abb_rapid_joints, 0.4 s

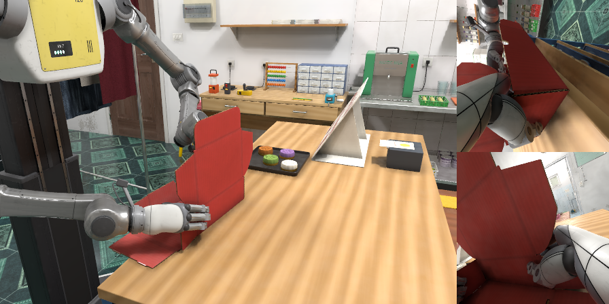R joints 5 30 -45 92 20 3 66, 544 -76 902, 17 87 -46, 96 -6 26, 0, tips 21 60 128, 24 74 135, 7 69 135, -12 65 131. L joints 17 48 -69 105 -15 -21 -4, 515 137 879, 73 3 -69, 1 100 5, 9, tips 17 -38 132, 24 -62 133, 6 -64 133, -11 -63 130. Torso joints 913. Base. Camera 943 -759 1366, -38 85 -35, 91 41 -1
T_ROB_R: MoveAbsJ [4.5,29.9,-45.0,92.4,19.6,3.2,65.7], vmax, fine, tool0;
T_ROB_R: g_MoveTo 0.0;
T_ROB_R: Set_thumb [20.6,59.8,127.7];
T_ROB_R: Set_index [23.8,73.7,135.4];
T_ROB_R: Set_middle [6.7,69.4,134.7];
T_ROB_R: Set_ring [-11.6,65.0,130.9];
T_ROB_L: MoveAbsJ [17.4,47.7,-69.5,105.5,-14.6,-21.5,-4.4], vmax, fine, tool0;
T_ROB_L: g_MoveTo 8.5;
T_ROB_L: Set_thumb [16.7,-38.4,132.2];
T_ROB_L: Set_index [24.4,-62.4,133.1];
T_ROB_L: Set_middle [6.4,-63.7,132.7];
T_ROB_L: Set_ring [-11.1,-63.4,130.2];
Set_torso [913.4];
Set_base [0.0,0.0,0.0];

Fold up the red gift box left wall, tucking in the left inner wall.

T_ROB_R: MoveAbsJ [4.9,30.1,-45.9,91.8,20.1,2.8,66.1], vmax, fine, tool0;
T_ROB_R: Set_thumb [21.6,75.8,118.7];
T_ROB_R: Set_index [22.3,52.6,128.8];
T_ROB_R: Set_middle [5.9,59.1,130.8];
T_ROB_R: Set_ring [-11.4,61.6,129.7];
T_ROB_L: MoveAbsJ [18.4,48.2,-69.9,104.5,-13.2,-17.9,-4.3], vmax, fine, tool0;
T_ROB_L: g_MoveTo 0.0;
T_ROB_L: Set_thumb [16.7,-38.7,132.3];
T_ROB_L: Set_middle [6.4,-63.6,132.6];
T_ROB_L: Set_ring [-11.1,-63.3,130.2];
Set_torso [912.4];
Set_base [0.0,-0.1,0.0];
